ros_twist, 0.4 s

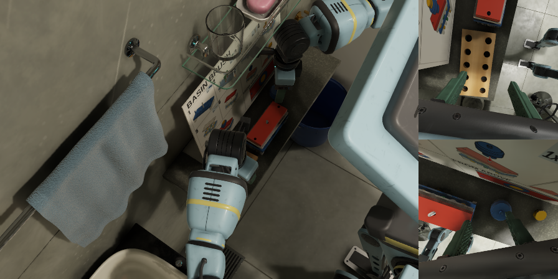R 549 -169 63, 3 7 -100, 53 -85 -4, 60. L 502 113 92, 0 -17 -99, -100 2 0, 74. Base. Camera 276 448 1101, 30 -33 -90, -82 -58 -6

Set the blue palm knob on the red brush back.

right_twist: {linear: {x: 0.024, y: -0.038, z: -0.014}, angular: {x: -0.07, y: 0.08, z: -0.97}}
right_gripper: {position: 0.060}
left_twist: {linear: {x: 0.000, y: 0.000, z: 0.000}, angular: {x: 0.00, y: 0.00, z: 0.00}}
left_gripper: {position: 0.074}
cmd_vel: {linear: {x: 0.000, y: 0.000}, angular: {z: 0.000}}
